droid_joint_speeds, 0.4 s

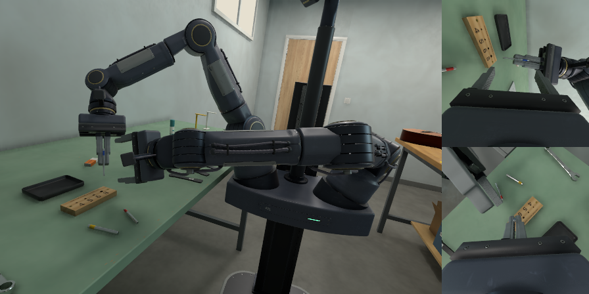R joints 35 18 -24 88 33 68 -115, 398 -503 101, 43 38 -82, 67 -74 1, 3. L joints -29 88 52 48 -4 36 8, 402 -443 115, -25 -90 -35, -25 -29 92, 88. Torso joints 515. Camera 886 -66 331, -93 -25 -26, -28 95 11

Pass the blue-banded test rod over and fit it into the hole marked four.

[-0.39, 0.38, -0.07, -0.49, -0.48, -0.09, 0.66, 1.00, -0.02, -0.15, -0.22, 0.00, -0.16, 0.23, 0.45, 0.20, 0.000]
